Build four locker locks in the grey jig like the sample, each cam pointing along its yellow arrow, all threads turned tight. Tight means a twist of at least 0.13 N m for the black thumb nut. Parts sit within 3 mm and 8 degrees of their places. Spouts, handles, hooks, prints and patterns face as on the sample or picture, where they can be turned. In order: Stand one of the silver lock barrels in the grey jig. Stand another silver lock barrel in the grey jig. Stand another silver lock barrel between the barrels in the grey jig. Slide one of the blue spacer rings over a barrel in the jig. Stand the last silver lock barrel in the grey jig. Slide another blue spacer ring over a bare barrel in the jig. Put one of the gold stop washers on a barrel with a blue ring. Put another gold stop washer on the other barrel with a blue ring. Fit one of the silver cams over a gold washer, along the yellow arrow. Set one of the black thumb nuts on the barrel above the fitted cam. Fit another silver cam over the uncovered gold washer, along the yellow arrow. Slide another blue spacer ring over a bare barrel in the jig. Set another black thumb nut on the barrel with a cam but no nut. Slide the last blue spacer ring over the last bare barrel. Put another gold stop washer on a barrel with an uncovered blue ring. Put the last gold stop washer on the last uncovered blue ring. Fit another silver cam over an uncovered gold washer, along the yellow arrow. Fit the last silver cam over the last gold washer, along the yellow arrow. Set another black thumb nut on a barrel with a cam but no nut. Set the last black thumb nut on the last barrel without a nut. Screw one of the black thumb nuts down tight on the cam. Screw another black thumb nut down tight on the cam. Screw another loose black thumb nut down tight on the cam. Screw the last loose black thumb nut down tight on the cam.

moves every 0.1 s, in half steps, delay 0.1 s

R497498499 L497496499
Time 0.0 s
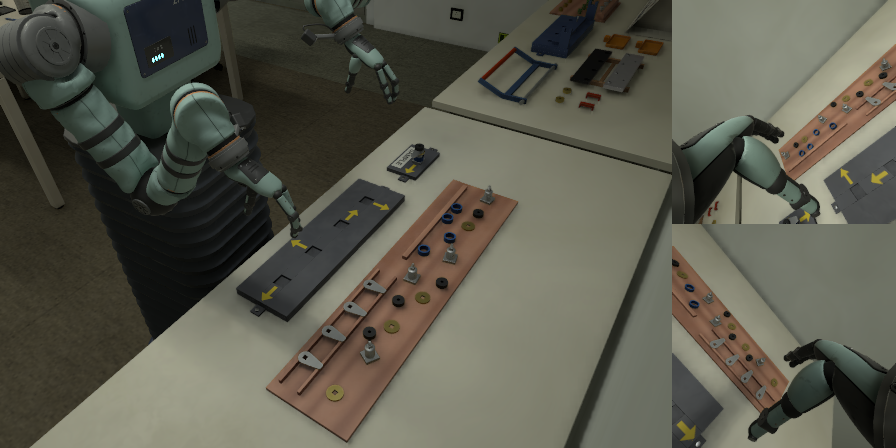C541 R464638414500600500586500449080t513490603i518589604m503590605e403649451 L508626498500600500414500551081t513510603i518411604m503410605e504597581

Re497500490
Re491502480
hold
hold
hold
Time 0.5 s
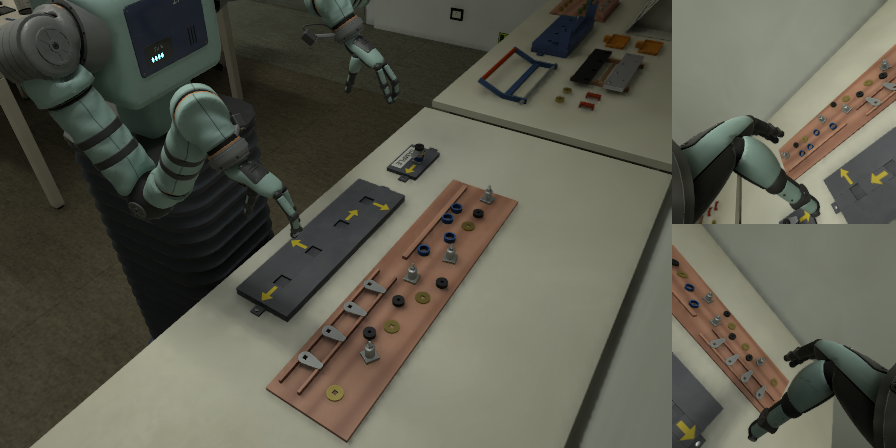C541 R464638414500600500586500449080t513490603i518589604m503590605e402649448 L508626498500600500414500551081t513510603i518411604m503410605e504597581

hold
B496505496
B487516488
B479527480
B474533475
B475531476
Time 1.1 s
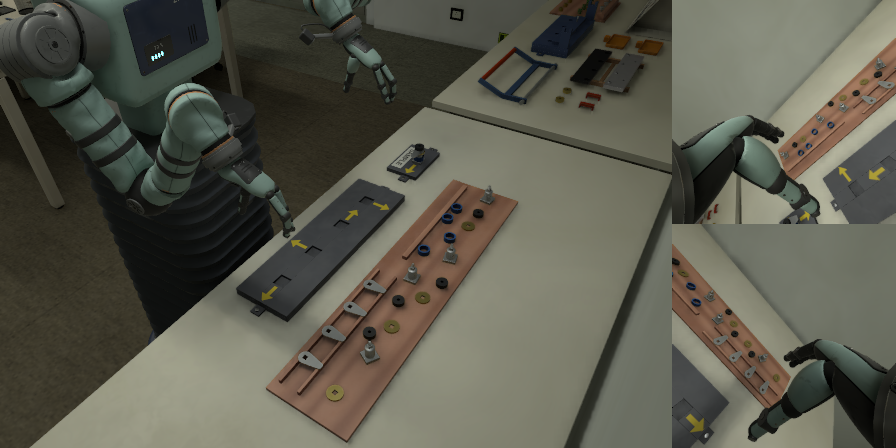C541 R459639420500600501584500446080t513490603i518589604m503590605e397649462 L506626502500600501416500554081t513510603i518411604m503410605e506597589

B481523483
hold
hold
R501508474
L500500488
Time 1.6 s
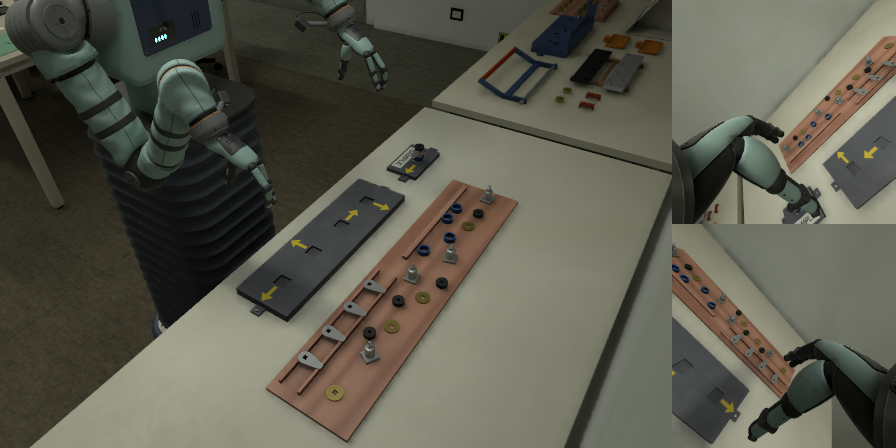C541 R453638429500600500582500442080t513490603i518589604m503590605e394649468 L504626509500600500418500558081t513510603i518411604m503410605e507597591

hold
hold
hold
hold
hold
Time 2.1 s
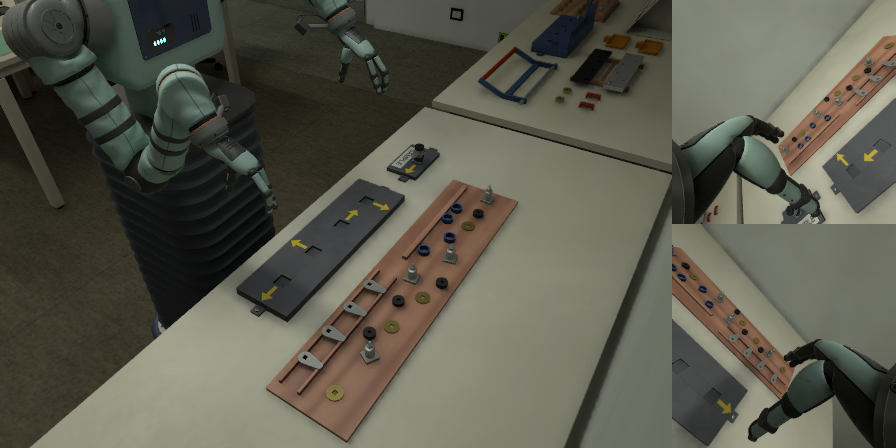C541 R453638431500600499582500442080t513490603i518589604m503590605e394649469 L504626510500600500418500558081t513510603i518411604m503410605e507597593

hold
hold
R498494504e509502504 L496494505
Re520508507 Le505502497
Re525512506 Le507506496
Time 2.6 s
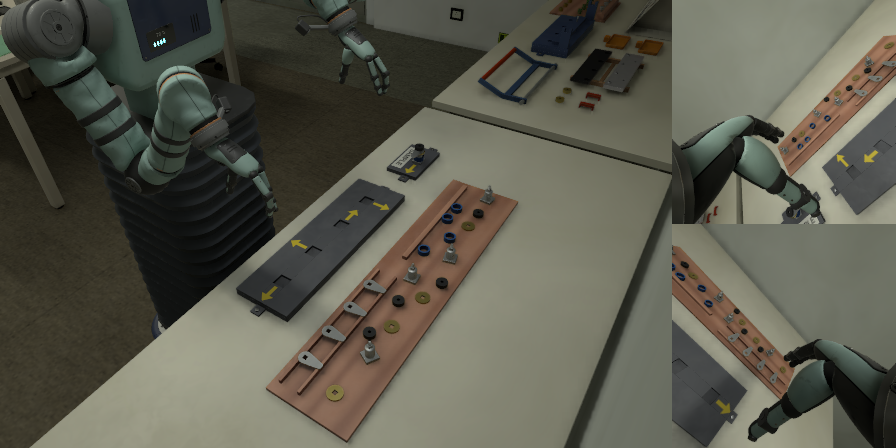C541 R454638429500600500582500442080t513490603i518589604m503590605e396650469 L504626509500600500418500558081t513510603i518411604m503410605e507597592

R498500501e522510506 L499498498
hold
R496496498
hold
hold
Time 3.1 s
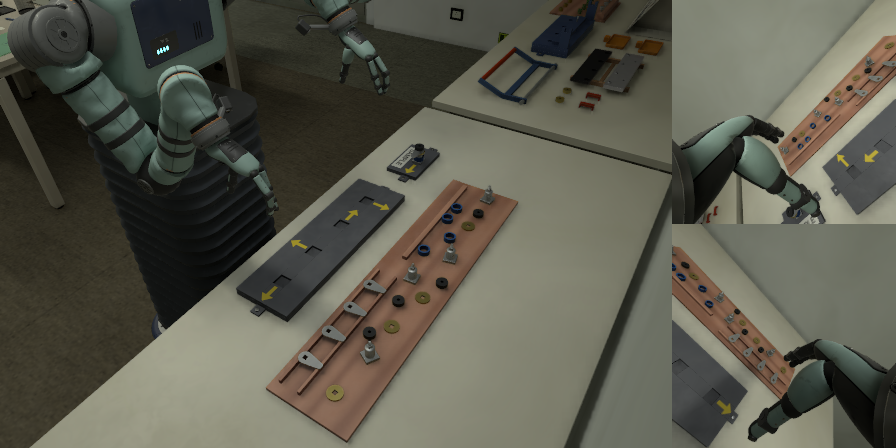C541 R454638429500600500582500442080t513490603i518589604m503590605e399651470 L505626509500600500418500558081t513510603i518411604m503410605e508598592

hold
hold
Li499500500m500506500
Li498500500m500528495
Li496500500m501547477
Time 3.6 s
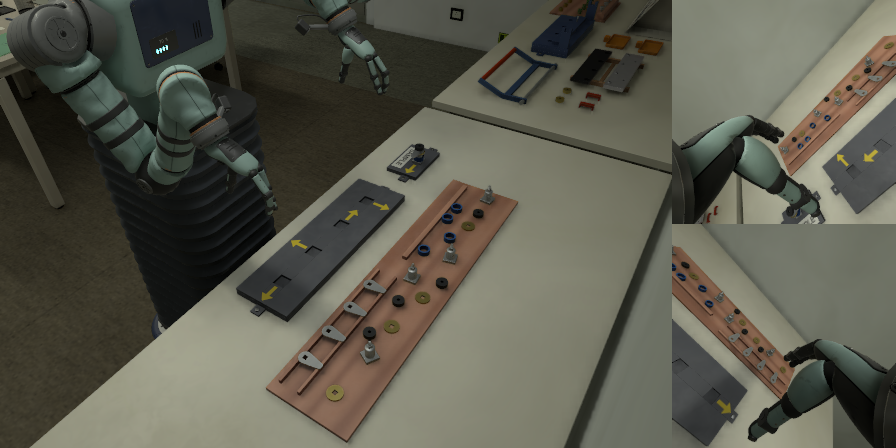C541 R454638429500600500582500442080t513490603i518589604m503590605e399651470 L505626509500600500418500558081t513510603i517411604m503414605e508598592

Li496500500m501544463
Lm503525466
hold
Lm500502493
Lm500500495
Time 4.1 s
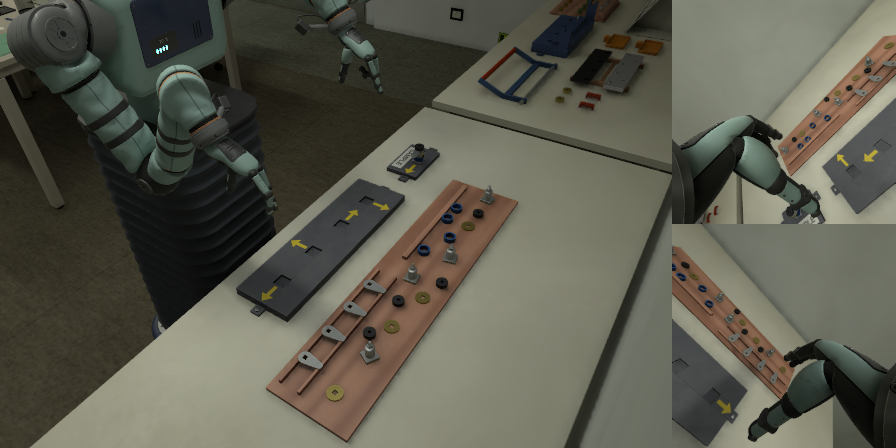C541 R454638429500600500582500442080t513490603i518589604m503590605e399651470 L505626509500600500418500558060t513510603i513412604m505463566e508598592

hold
Ri499500500m500494500
Ri497500500m500472495
Ri496500500m501453477
Ri496500500m502456463
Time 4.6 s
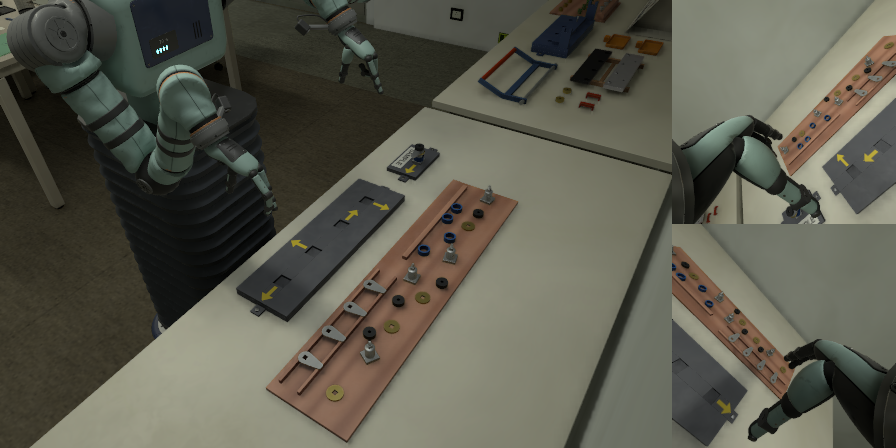C541 R454638429500600500582500442078t513490603i516589604m503572603e399651470 L505626509500600500418500558060t513511603i513412604m505463562e508598592

Rm503475466
hold
Rm500498493
Rm500499495
R501496497t500502501i500497501 L502498499t500497501i500503501
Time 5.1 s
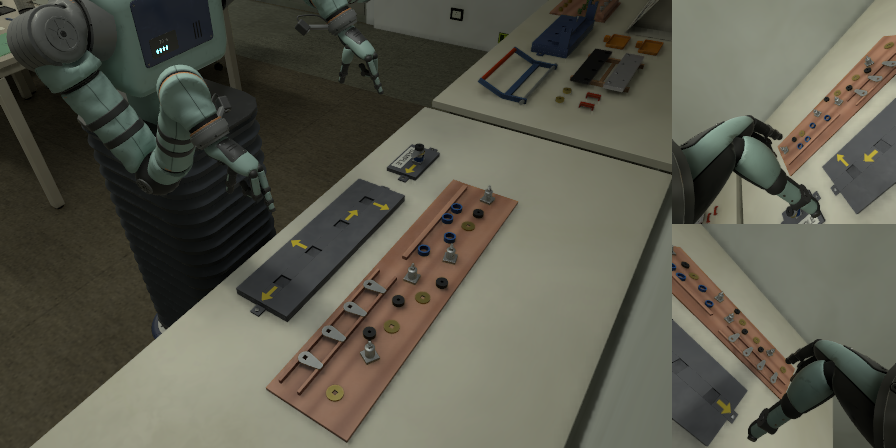C541 R454638429500600500582500442060t513489603i513588604m505537566e399651470 L505626509500600500418500558060t513511603i513412604m505463562e508598592

R512492488500496500500t500508501i500492499e504496472 L517500490500504500500t500492501i500508499
R528488477500492500500t500510498i500490495m500500499e505490441 L535502477500508500500t500490498i500511495
R553482455500488500500t500511495i500495497e506476404 L565506460500512500500t500492497i500505497
R571476440501484497500t501509498i500497499e503458373 L589510446499516498500t500495495i500502495
R576474432501482497500t501513504i500487502m500500498e501442367 L599512440499520498500t500496499i500502500
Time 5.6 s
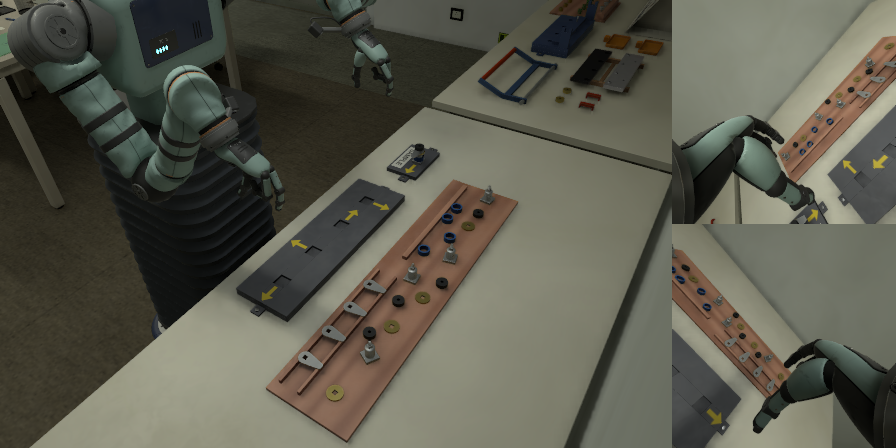C541 R463635422499600500586501448043t512501602i513578602m505536562e401645450 L516627502499600500423499564044t513500602i513423602m505463562e508603587

R573474434501482497500t501493500i500499497m500501500e512438398 L597512444499520498500t500488501i500513499m500501498
R554476450501486497500t500492496 L574506457498514497500t500499499i499500500m500501500
R536482470499490498500t500496494i500506498m500500501 L548502475498508497500t499502497i499497498
R516488488498494497500t501514499i501490500m500500499 L522500490t500505497i500493499m500500501
R502492499t500499498i500501499m500499500 L503496498499502498500i500497499
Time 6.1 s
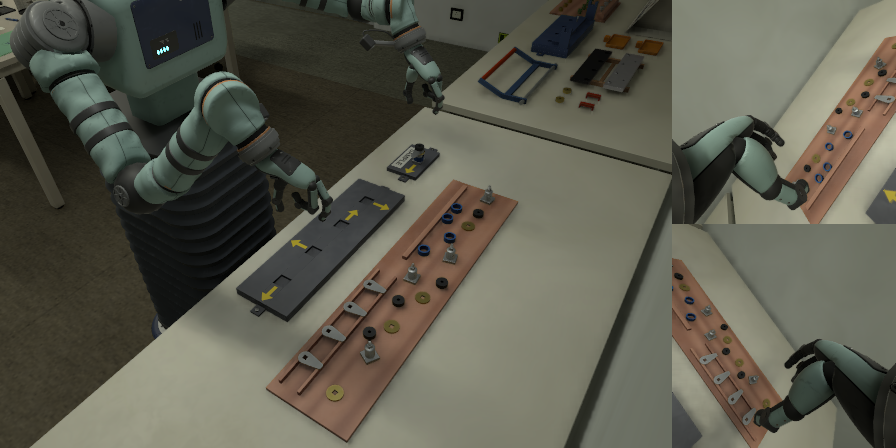C541 R479631409499600500592501460042t513502602i513576600m505537562e405634435 L537631491500600501432499573039t513496600i512425600m505464562e508606578

Rt500500498i500500499
Rt500507498i500494499m500500499 Lt499501500
Rt499497497i499503500m500500501 Lt500501500
hold
Rt499493498m500500501
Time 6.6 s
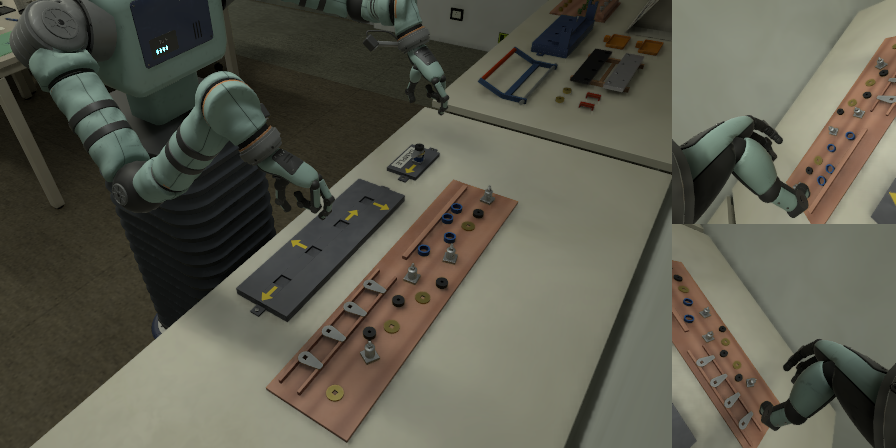C541 R479630409500600500592500460034t513507601i513571600m505536562e405634435 L537630490500600500432500574042t512498599i513423600m505464562e508606578

R498494504t500497499 L497494502
hold
Rt499500500
Rt500500499
hold
R498502501 L497500499
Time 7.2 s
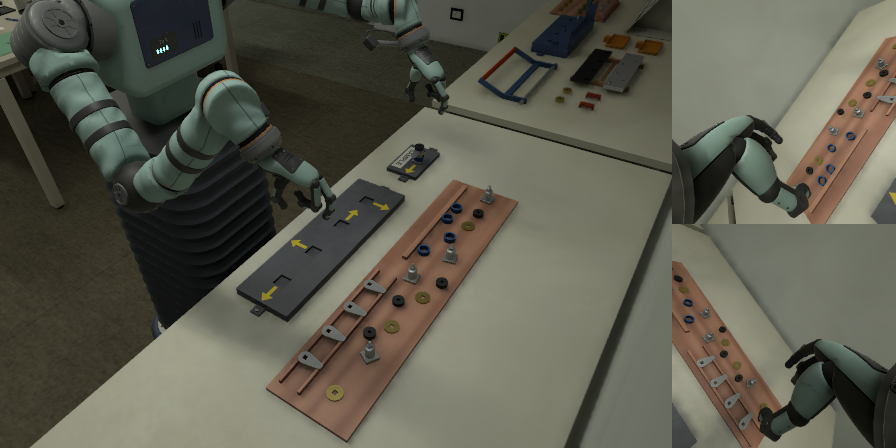C541 R479630409500600500592500460041t512502599i512576600m505536563e405634435 L537630490500600500432500574042t513498599i513423600m505464562e508606578

R498512501501500502500e499510494 L497510499e504506500
R497524499e500524488 L498524501e508516502
R497536499e499540487 L498538501e511530503
R499544498e497546488 L498546501e511536503
R500552500e496548489 L498550501e508540502
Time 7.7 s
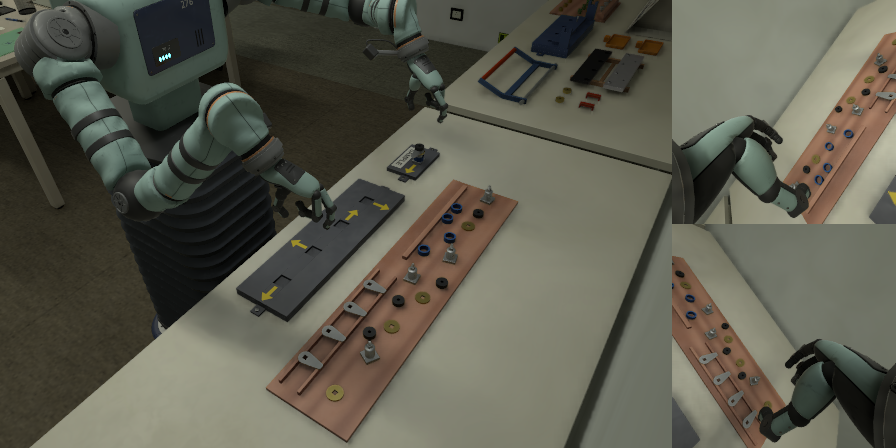C541 R479638409499600500592501460041t513502598i512576600m505536563e404642433 L537638490500600500432500574042t513498599i513423600m505464562e510612579

R498544501e497544488 L498542501e509538499
R496536500e502542487 L498536501501500502500e511536498
R496534500e505542488 L496534500e511536498
R498536501e504542486 L497536499e511538498
R498538501e503542485 L498538501e512538500
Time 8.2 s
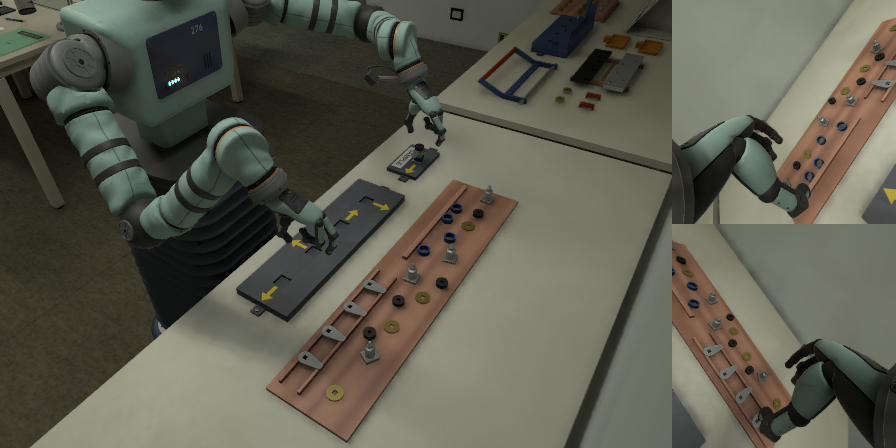C541 R479651409500600500592501460041t513502598i512576600m505536563e403655430 L537651490499600501432499573042t513498599i513423600m505464562e513622580

R498536501e503542485 L498536501e512536500
R498534501e503540482 L498534501e512536500
R498534501e501540478 L498534501e512536500
R497536502e498540476 L498536501e513536499
R496534500e496536473 L497534499e514534501
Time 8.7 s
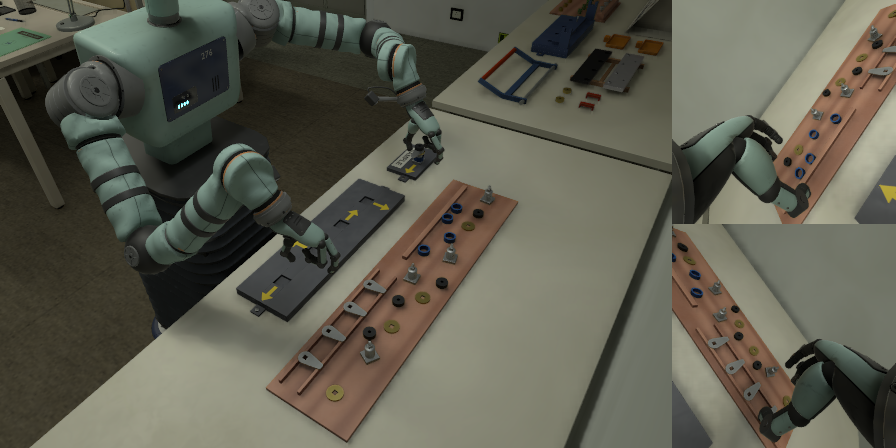C541 R479662409500600500592501460041t513502598i512576600m505536563e403667424 L537662490499600501432499573042t513498599i513423600m505464562e516632581

R496530500e493530465 L496528500e514530501
R497520502e495522456 L497520502499500498500e515526503
R497506502e492504454 Le513514502
Re491488468 L497496502
hold
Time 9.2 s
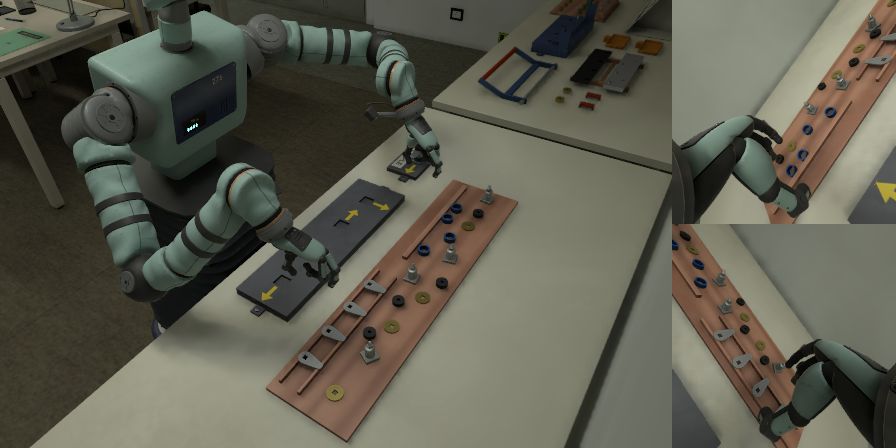C541 R479668409499600500592500460041t513502598i512576600m505536563e401670414 L537668490500600500432500573042t513498599i513423600m505464562e520637581

hold
hold
hold
R504504495t500504495i500496494 L510506501t500495494i500505494
R510508489t500510492i501490491 L519510505t500490492i501511492
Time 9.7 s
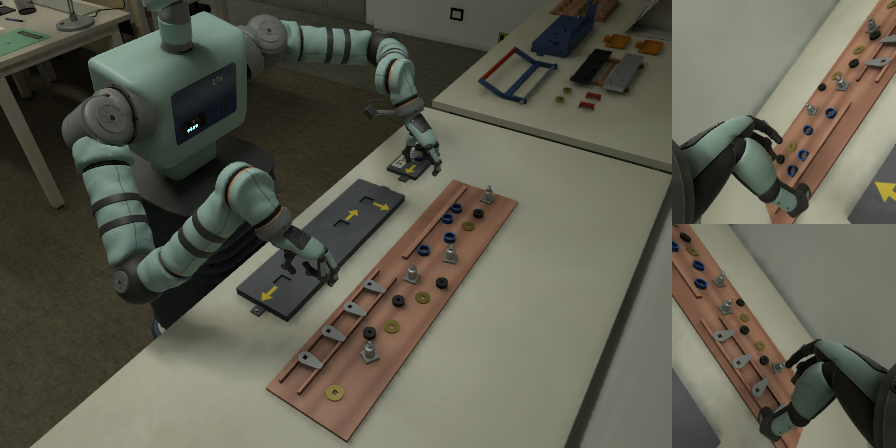C541 R479668409500600500592501460041t513503598i512576600m505536563e400670414 L537668490500600500432500574042t513498599i513424599m505464562e519637581

R519514484499500498500t500511493i501489493 L535516508500502500500t500489493i501511493
R528522477499502498500t501510496i501490497 L553522511t501490496i501510497
R539532468t501504499 L569532515499502498500t500495498i500502498
R549538460t501504500 L582538517499502498500t501490497i501508497m500500498
R551540456499502498500i500498500 L586540517500502500500t500498500i500502500m500499500
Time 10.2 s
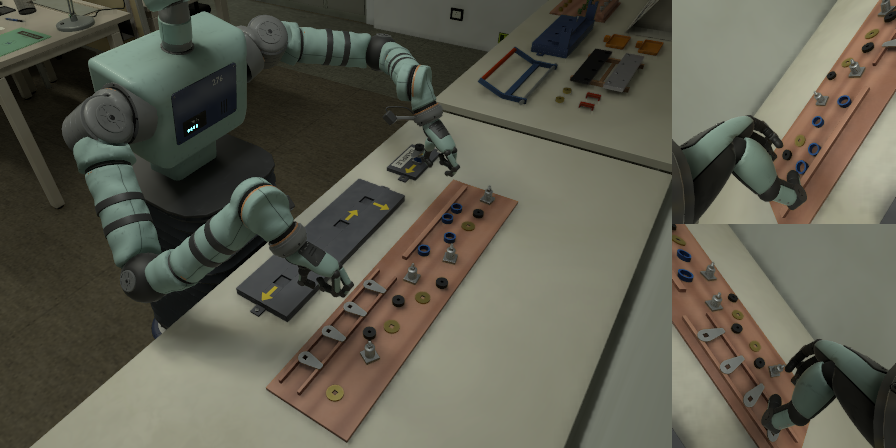C541 R487675402500600500591500459021t513515591i514562592m505536563e405670416 L551675493500600500434500575022t513485591i514437591m505464562e518641582

R551540456 L585538515500502500500i500502501
R546532459499502498500t500502500 L581530515499502498500t500502501i500502501m500500501
R540522465t500501499i501496499m500500499 L572522516499504498500t501492498i502510497m500500498
R532518472499502498500t500501500i500500499m499500500 L558520512t500498499i500502499m500501500
R523518480i500501500m499500500 L542518508t500501500i499497501
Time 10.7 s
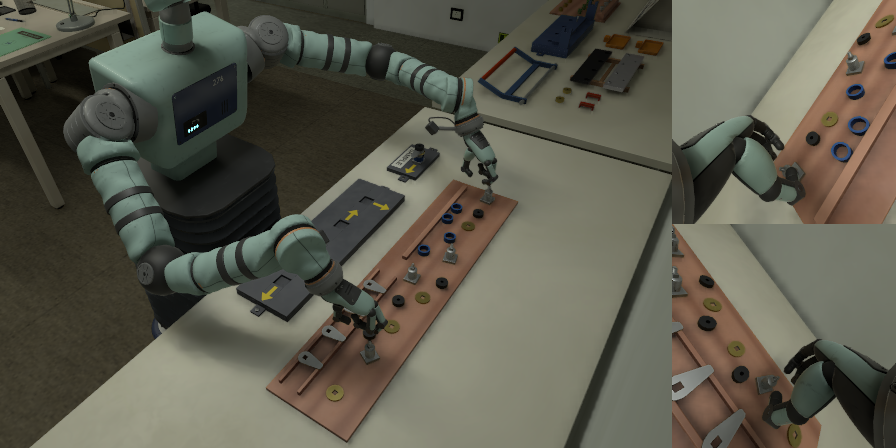C541 R501684391500600501591500458016t514518590i514559591m505536562e413665417 L574684498499600500436499577012t514479590i515445590m505463561e519644576

R512514488499502498500m500500501 L525514504i499494502
R504510495 L511510503499502498500m500500501
Rm501500500 L501506502
L498500501
hold
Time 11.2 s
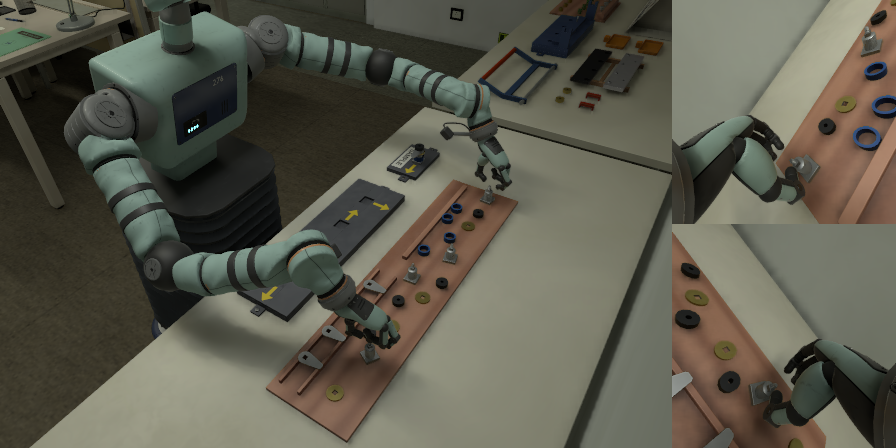C541 R504688388500600500590500457017t514519591i514560592m505536563e414665417 L579688499499600500437500577017t514482590i514440591m505464563e518646574

R498498501
hold
R498502501 L497500499
R497508502 L497506499
R496514500 L497512502
R496518500 L497516502
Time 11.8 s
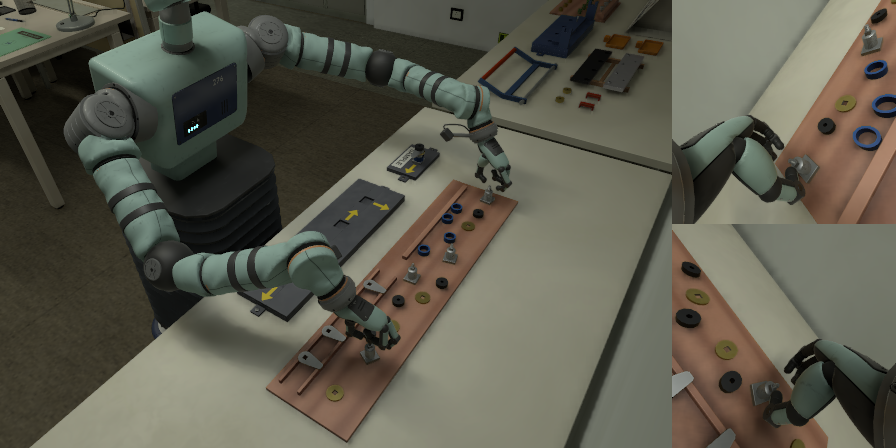C541 R504689389500600500590500457017t514519591i514560592m506536563e414666417 L579690498500600500437500577017t514482590i514440592m505464563e518646574

R497518502 L496518500
R498516501 L496516500
R498512501 L496512500
R497508502 L498506501
R496504500 L498502501
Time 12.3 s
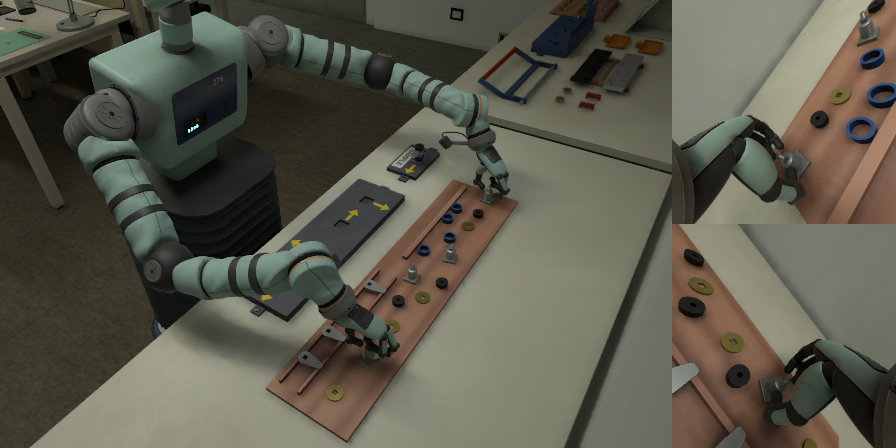C541 R504694389500600500590500457017t514519591i514560592m506536563e413667418 L579695499499600500437500577017t514482590i514440592m505464563e517649573

hold
R498498501
Rt500503500i500497500 Lt500498500i500503500
Rt501505500i501495500 Lt501495500i501505500
hold
Ri501495500 Li501505500
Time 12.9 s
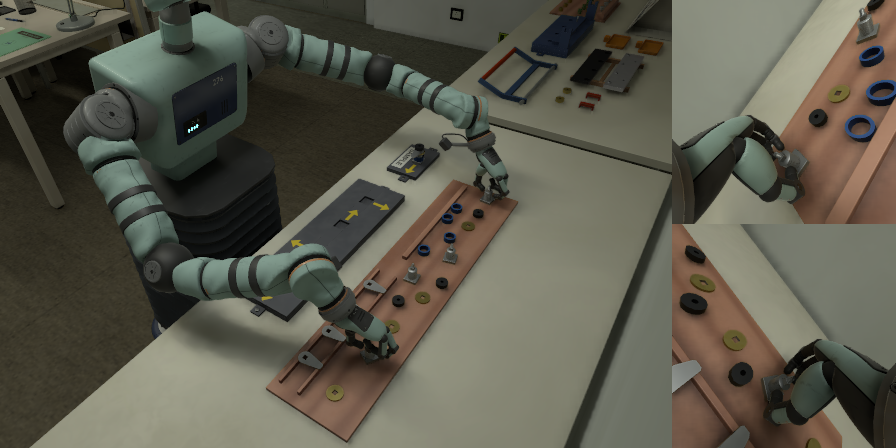C541 R504695389500600500590500457012t514522591i514557592m506536563e413667418 L579695499500600500437500577013t514479590i515443592m505464563e517649573

Ri500495500 Lt500498500i500505500
Rt500502500i500495500 Lt500498500i500505500
Rt500502500i500495500 Lt500498500i500505500
Rt499499499i500499499 Lt500501500i500501500
Rt500501498i501498498m500500499 Lt500499499i500502498m500500499
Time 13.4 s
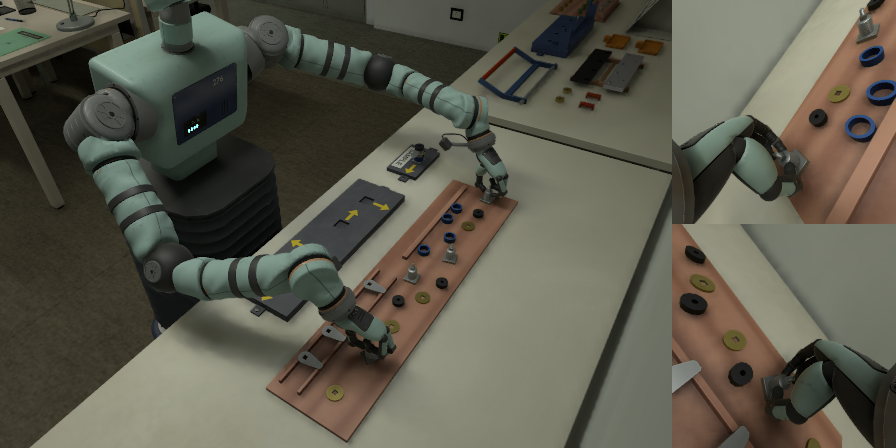C541 R504695389500600500590500457007t515524591i515552592m506536562e413667418 L579695499500600500437500577007t514476591i515449592m505464563e517649573

Rt500504497i501496497m500500497 Lt500496498i501504497m500500497
Rt501506498i501495498 Lt501494498i501505497
R496488500t501506498i501494498m500500497 L496490500t501494498i501506498m500500497
R497480502m500500497 L496480500m500500497
R493470511 L487470501
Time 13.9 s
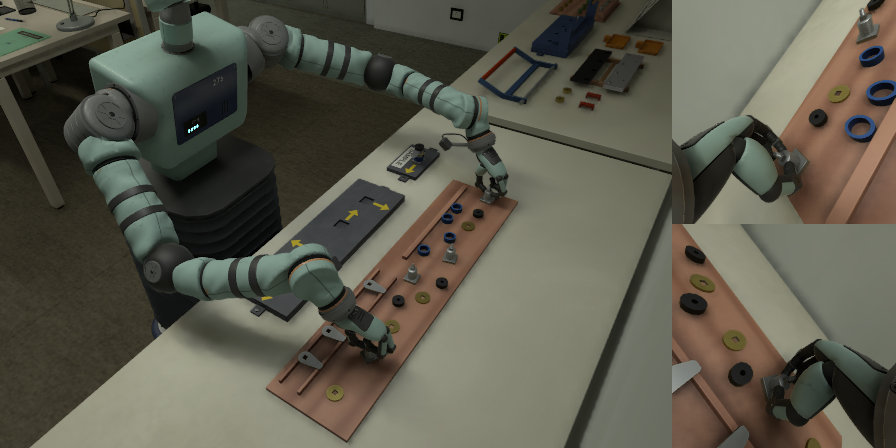C541 R504694389501600500590500457006t515525590i515551591m506536559e413667418 L579694499500600500437500577006t515475590i515449591m505464559e518648574

R488466523500496500500m500500497 L473464502500498500500m500500497
R478468550502492499500 L448466502
R470474571504488500500 L422474501499498503500
R463484584504484500500m500500498 L404486503500498504500i501507497m500500498
R461492592506480499500 L399492501500498507500
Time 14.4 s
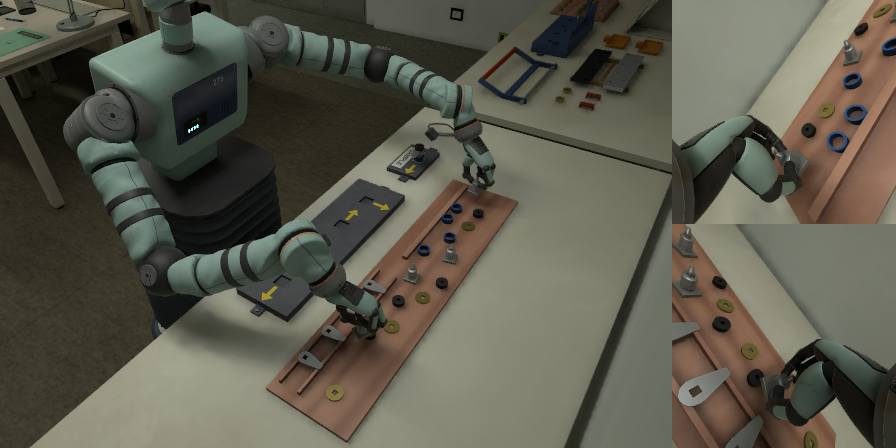C541 R498687401501600502593500463006t515525590i515551592m506537556e408672420 L566687499499600499435500576006t515475590i515449592m505464556e516646584

R460498595507478500500 L399496501500498507500
R460500595507476500500m500501498 L399498501500498507500m500499498
R459498593507476500500 L397498502501498509500
R460498595507476500500 L397498502501498509500
R462498594507478500500 L397498502500498507500
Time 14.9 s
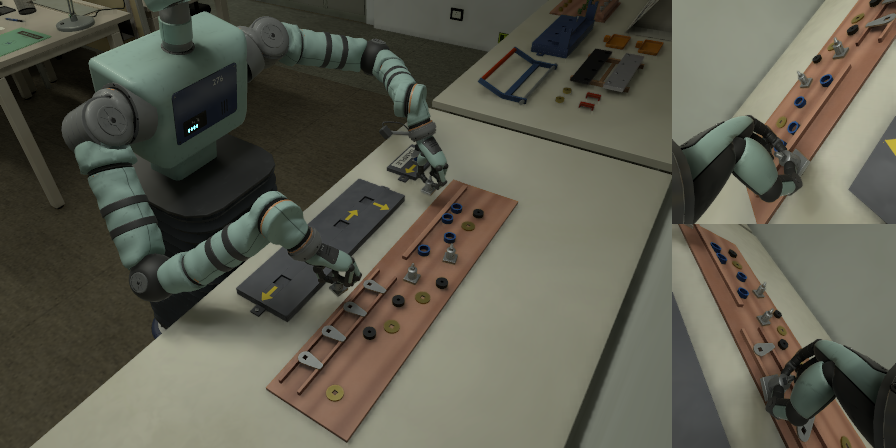C541 R488687427501600507599500484007t515525590i515551592m506537553e400680424 L538687499494600499434496575007t515475590i515449592m505463553e514645591

R461498592507478500500e487522521 L399498501500498507500
R464500586508478502500e490520522 L406500502500498507500
R469504578508478502500 L415502501500498507500
R473506564505482501500 L430504499
R478508550504488500500 L446506499500500504500
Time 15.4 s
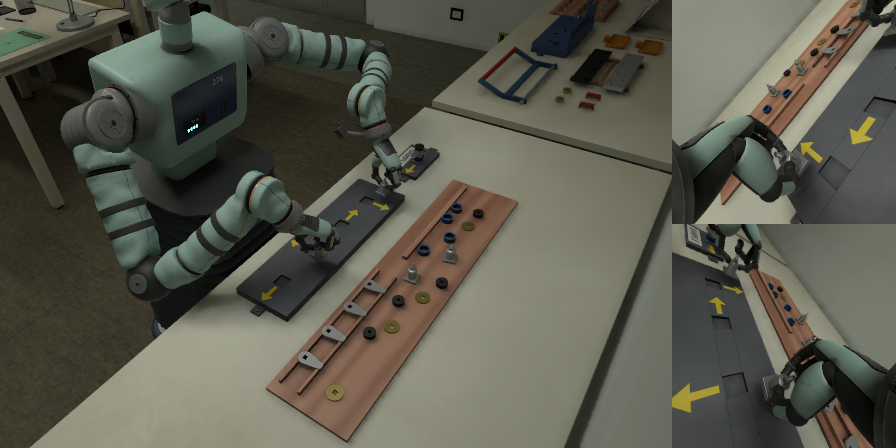C541 R479688450499599512600501504007t515525590i515551592m506538553e396685429 L513688499488599498432494573007t515475590i515449592m505463553e513648591

R488508530503494501500 L466510501
R494510513 L482510501
R496506505 L493506500
hold
hold
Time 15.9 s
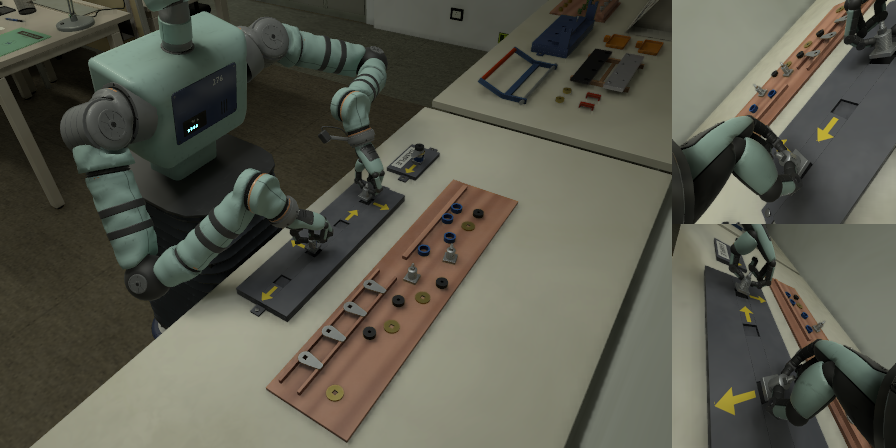C541 R476690456498599513600501508007t515525590i515551592m506538553e395687431 L507690499487599498432492573007t515475590i515449592m505463553e513651590

hold
hold
R498500501499502498500 L499498503497500499500
R498502501498504497500 L501502502496502500500
R498500501498504497500 L500502500497502499500
R498500501499504498500 L498500501496502498500
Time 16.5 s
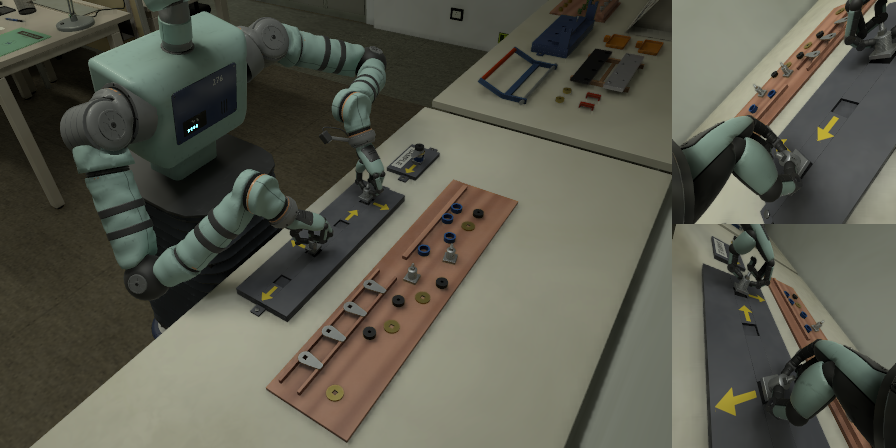C541 R476691456500599512600499505007t515525590i515551592m506538553e394687432 L507691499487599496433494574007t515475590i515449592m505463553e512651592

R497504499 L498502501
R497504499 L500504500
R499502498 L500502500
R498500497 L503500501
R498502497 L501502502
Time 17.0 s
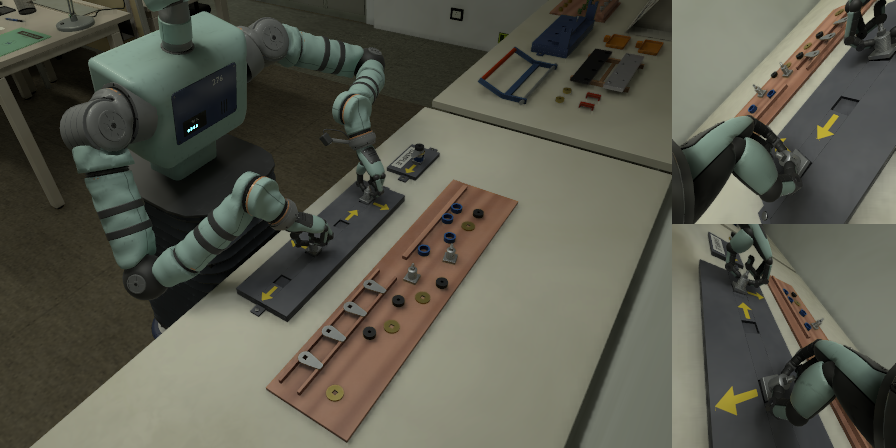C541 R476693455500599512600499504007t515525590i515551592m506538553e393688432 L508692499488599495433495574007t515475590i515449592m505463553e511652593

R498502501497500499500 L498502501
R498502504489500497500 L495502499501500490500
R497502506482500497500 L493502500503500482500
R497500506482500497500 L493502500503500482500
R498498504486500496500 L493500500504500486500
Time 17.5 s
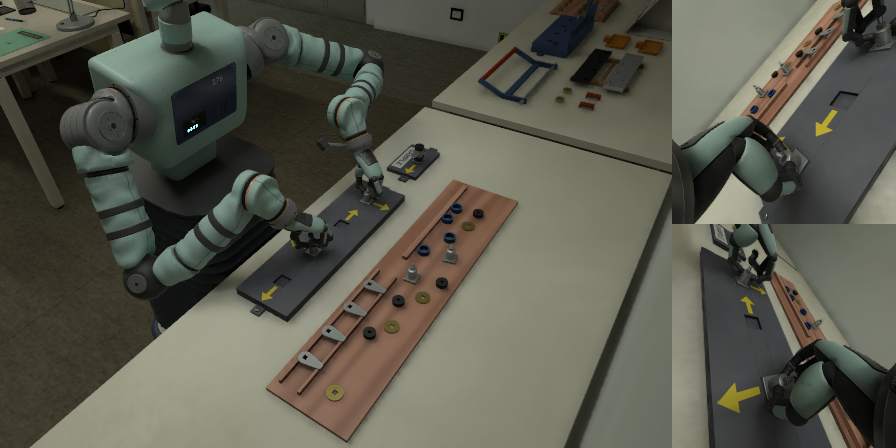C541 R476694456502600501600498504007t515525590i515551592m506538553e393689433 L507694499498600497433501574007t515475590i515449592m505463553e510655591

R499498503493500500500
L497498499501500497500
hold
hold
Rt501504499i501495498 Lt499496498i501505497
R497498499t500501499i500498499 Lt500499499i501502499
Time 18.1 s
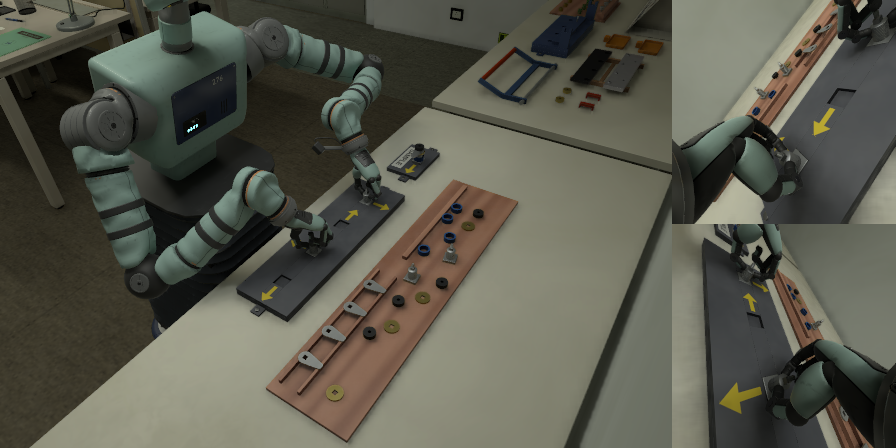C541 R476694456502600498600498504007t515525590i515551592m506538553e393689434 L507694499501600498433502574007t515475590i515449592m505463553e510656590

Rt500499500i500501500 Lt500501500i500499500
Rt500498500 Lt500502500i500499500
R498496501t500498500i500502500 Lt500503500i500498500
Rt500497500i500502500 Lt500503500i500498500
Rt499496500i499504500 Lt499505500i499494500m500500501
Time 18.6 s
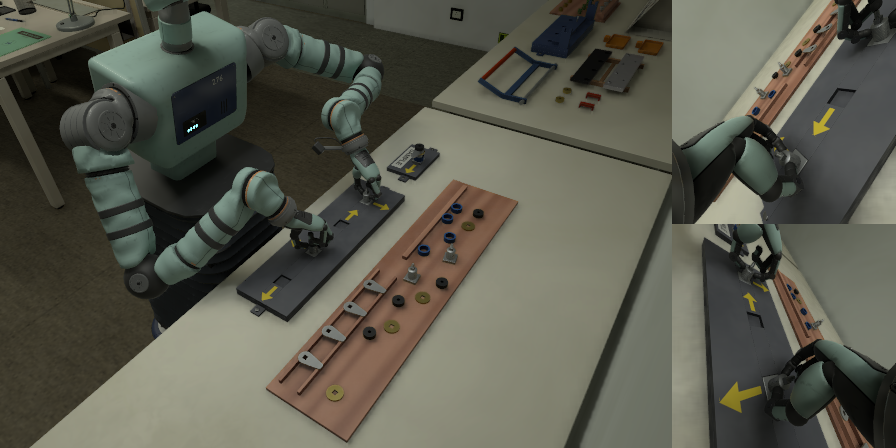C541 R476694456502600498600498504010t515523590i515553592m506538553e393689434 L507694499501600498433502574010t515478590i515447592m505463553e510656590

Rt499497500i499505500m500500502 Lt499503500m500501505
Rt499499500m500500505 Lt499500500m500502506
Rm500498506 Lm500501506
R498496501t500501500m500499506 L498494501m500500505
R498484501 L498484501
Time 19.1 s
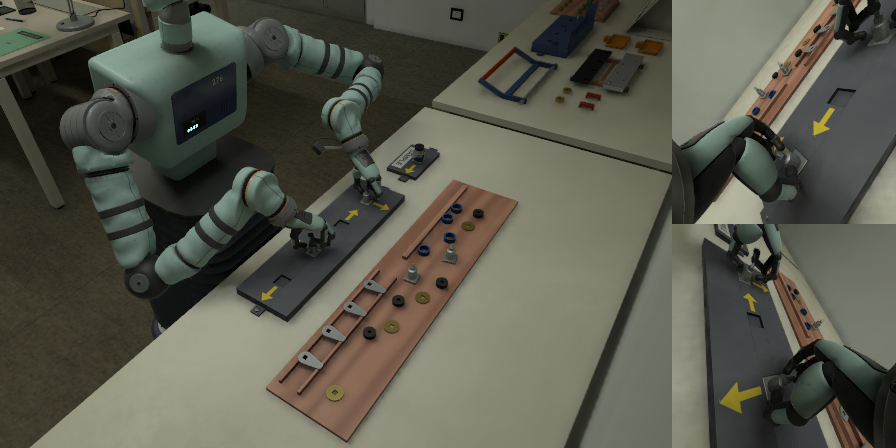C541 R476694456502600498600498504015t514520590i514558592m506536558e393689434 L507694499501600498433502574014t514480590i514442592m505464559e510655590

R497470499e516496500 L499470498m500499502
R497458495m500500502 L503456494
R496452489t500497500i500503500 L512448484t500502500i500498499
R494462474500502500500t499495500i499505500 L532458460
R490478459500506500500 L550474439
